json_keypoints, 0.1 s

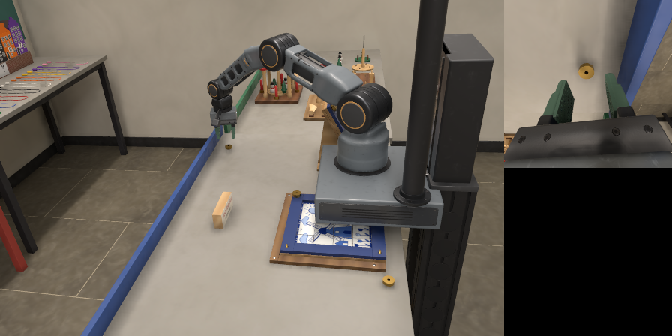R 559 -315 64, 1 -1 -100, 98 19 1, 46. Base. Camera 91 1127 775, 22 -84 -50, -97 -20 -9
{"arm": {"points": [558.3, -313.6, 184.3, 526.6, -321.1, 64.2, 591.7, -308.4, 64.5]}, "base": [0.0, 0.0, 0.000]}

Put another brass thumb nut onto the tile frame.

{"arm": {"points": [556.8, -315.3, 155.6, 524.6, -319.7, 35.4, 590.6, -313.3, 35.8]}}
